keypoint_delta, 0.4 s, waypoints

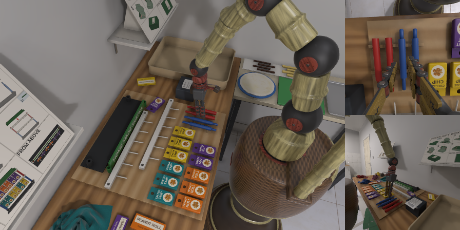R 172 960 848, 15 99 -5, -30 0 -95, 24. Base. Camera 1832, 2 76 65, 100 -2 0

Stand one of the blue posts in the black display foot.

R509557496
